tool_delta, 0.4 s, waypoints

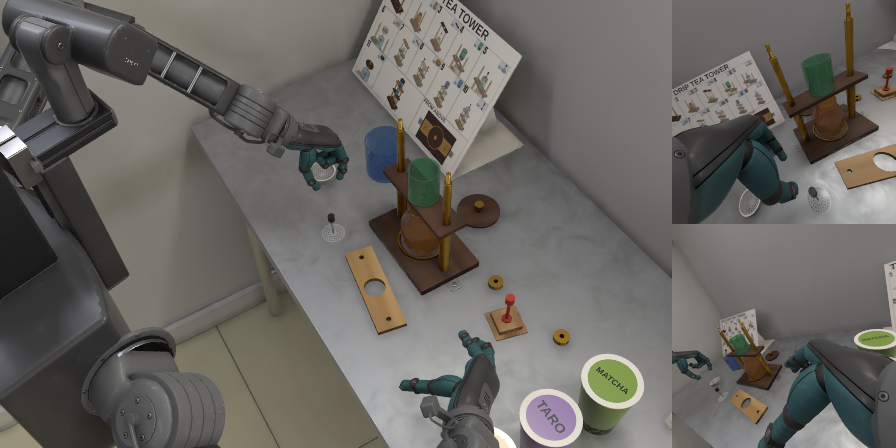R 68 1006 534, -50 57 65, 79 0 62, 96, tips 15 -12 123, 21 106 124, 4 106 125, -13 107 122. L -103 1066 960, 8 98 -15, -88 -1 -48, 20, tips 15 -23 124, 16 -72 125, 6 -43 75, -10 -40 66. Base. Camera 2010, -6 78 62, 100 8 0

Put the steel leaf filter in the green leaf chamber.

R500500500500500500500 L510512541500481501500t499500500i500500500m500500500r500500500 B500500500
